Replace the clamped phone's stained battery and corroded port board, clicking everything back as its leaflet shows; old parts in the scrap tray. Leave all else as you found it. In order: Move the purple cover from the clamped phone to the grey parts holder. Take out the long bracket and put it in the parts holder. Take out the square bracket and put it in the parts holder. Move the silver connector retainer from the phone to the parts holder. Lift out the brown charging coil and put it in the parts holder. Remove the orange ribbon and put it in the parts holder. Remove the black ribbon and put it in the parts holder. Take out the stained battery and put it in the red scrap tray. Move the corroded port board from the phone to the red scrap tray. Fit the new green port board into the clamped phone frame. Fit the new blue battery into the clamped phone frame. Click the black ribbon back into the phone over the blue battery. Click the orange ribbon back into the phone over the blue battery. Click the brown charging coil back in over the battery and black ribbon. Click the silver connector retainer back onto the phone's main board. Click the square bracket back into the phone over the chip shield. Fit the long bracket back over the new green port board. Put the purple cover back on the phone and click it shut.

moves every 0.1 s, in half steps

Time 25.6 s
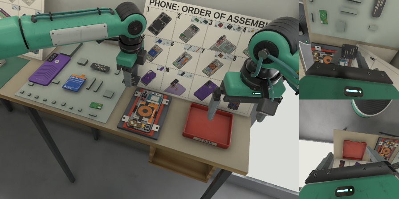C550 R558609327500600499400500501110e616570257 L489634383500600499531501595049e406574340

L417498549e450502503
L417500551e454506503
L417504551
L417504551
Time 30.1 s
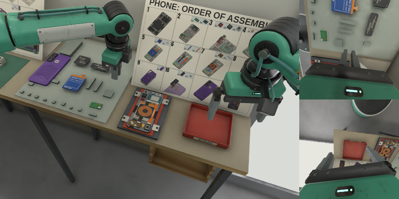C550 R558609327500600499400500501110e616570257 L480634385490600503531500595013e402573340

L575502441501500504500e570496491
L575502443501500504500e573502490
L574504445501500504500e574504486
L564508453501500504500
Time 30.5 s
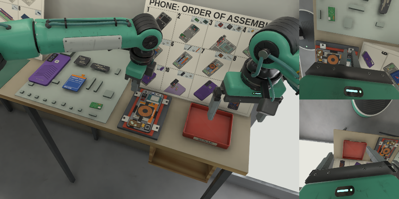C550 R558609327500600499400500501110e616570257 L497635373487599504531501595013e417572338

L552512460
L536514472502500501500
L521514485
L508508492500500500500
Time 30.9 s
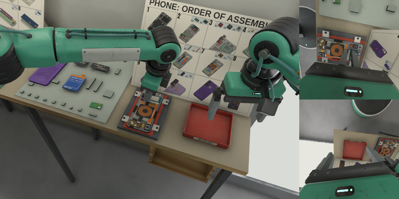C550 R558609327500600499400500501110e616570257 L506639367485599504531500595013e425574336

L501502496
L499500498
hold
hold
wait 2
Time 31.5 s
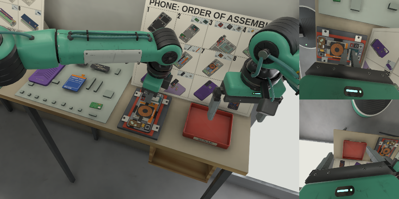C550 R558609327500600499400500501110e616570257 L506639366485599504531501595013e426575336

L498506499
L500512500
L500514500
L498510499
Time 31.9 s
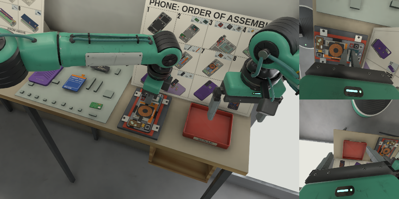C550 R558609327500600499400500501110e616570257 L507642367485599504531501595013e427576336

L499506498
L499502498
L499500498500500500487
hold
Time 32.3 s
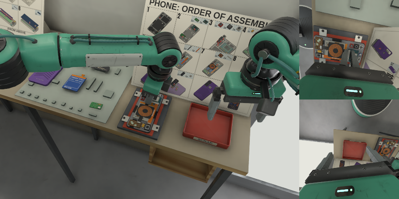C550 R558609327500600499400500501110e616570257 L507642367485599504531501595007e427577336

hold
hold
hold
hold
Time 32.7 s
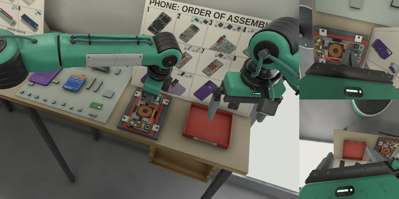C550 R558609327500600499400500501110e616570257 L507642367485599504530501595006e427577336

L499496498
L499490498
L499482498
L495476497
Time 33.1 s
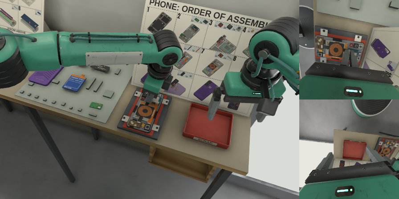C550 R558609327500600499400500501110e616570257 L507640367485599504531501595006e427576336

L485474494e492480500
L473470493
L452474487
L430482484
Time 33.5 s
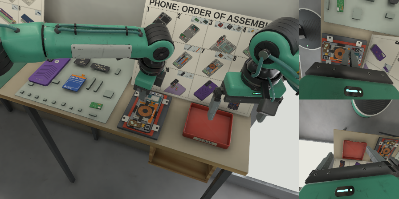C550 R558609327500600499400500501110e616570257 L499635365485599505531500595006e420571337

L416490480
L407498476e413486510
L405504475e410488506
L405506477e413492502
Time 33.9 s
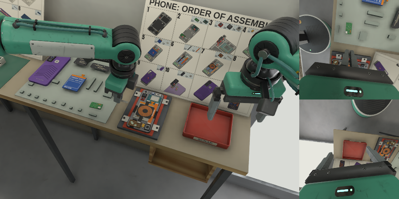C550 R558609327500600499400500501110e616570257 L480635360485599505531500595006e400568340

L405510477
L407516478
L419520479
L434520483
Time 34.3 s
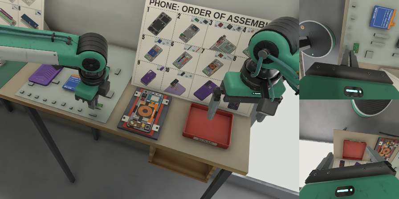C550 R558609327500600499400500501110e616570257 L461639356485599504531500595006e381568339

L455518488
L473516493
L487510495e494500498
L495506497
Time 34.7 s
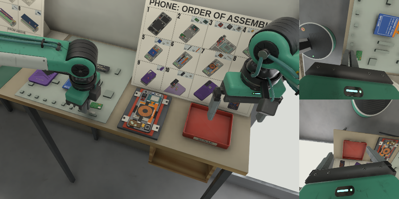C550 R558609327500600499400500501110e617570257 L456642355485599504531501595006e375569338

hold
hold
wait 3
L500506500
L500512500
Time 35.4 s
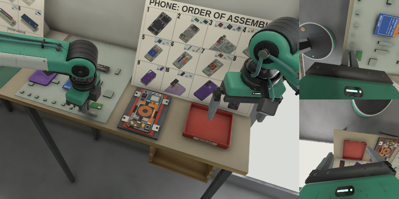C550 R558609327500600499400500501110e616570257 L456643355485599504531501595006e375570338

L500514500
L498510499
L499506498
L499502498500500500510
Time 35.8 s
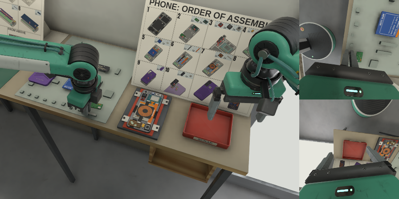C550 R558609327500600499400500501110e616570257 L457645355485599504530501595006e375571338

L499502498500500500507
hold
hold
hold
hold
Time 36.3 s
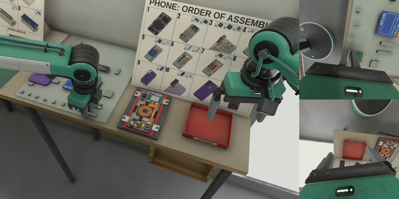C550 R558609327500600499400500501110e616570257 L457646355485599504530501595013e375571338

L499490498
L501482498
L509474498501500498500
L521468499499500498540
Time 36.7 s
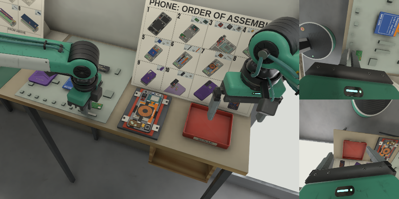C550 R558609327500600499400500501110e616570257 L458643355485599504530501595013e376570338

L541468500499500496540
L564470502498500493533e550492507
L582478503498500491500e564498508
L593484501499500489500e572508508
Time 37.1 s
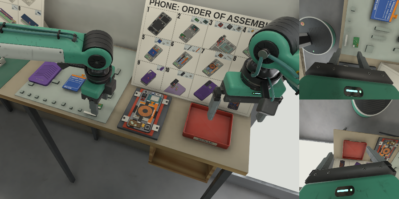C550 R558609327500600499400500501110e617570257 L471637356490599502531501595054e386568339

L595492502497500489500e579512506
L595496502497500489500
L582502501499500489500
L566510501500500492500
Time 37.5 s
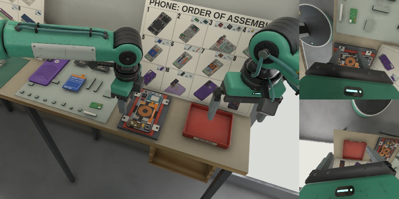C550 R558609327500600499400500501110e616570257 L491636357497600500531501595054e402571340

L543514501
L525514500499500496500
L511508499
L502504499
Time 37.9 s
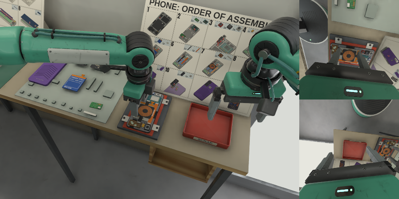C550 R558609327500600499400500501110e616570257 L498639357500600499530501595054e407575340

hold
hold
hold
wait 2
L500506500
